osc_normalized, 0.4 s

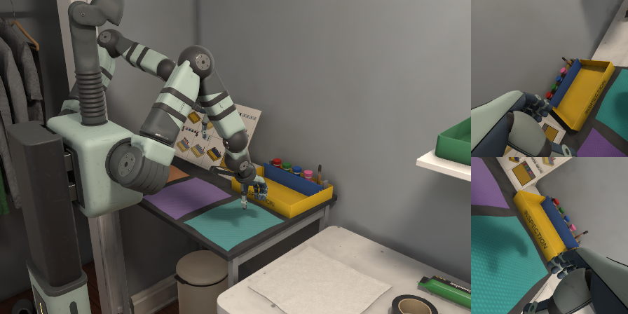R 440 -201 112, 0 0 -100, 96 27 0, 61, tips 13 4 105, 17 78 105, 3 77 105, -11 77 102. L 478 29 267, 2 0 -100, -98 19 -2, 63, tips 13 -2 105, 18 -78 106, 3 -77 105, -11 -76 102. Base. Camera -388 -1096 757, 60 70 -38, 76 -65 0

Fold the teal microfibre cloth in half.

[-0.002, -0.001, -0.133, -0.013, 0.005, 0.000, -0.40, 0.000, 0.032, 0.000, 0.000, -0.015, 0.000, 0.000, -0.013, 0.000, 0.001, -0.009, 0.000, -0.103, -0.183, -0.409, 0.002, 0.017, -0.016, -0.48, 0.000, -0.013, -0.003, 0.000, 0.009, -0.003, 0.000, 0.021, 0.000, 0.000, 0.012, 0.000, 0.000, 0.000, 0.000]
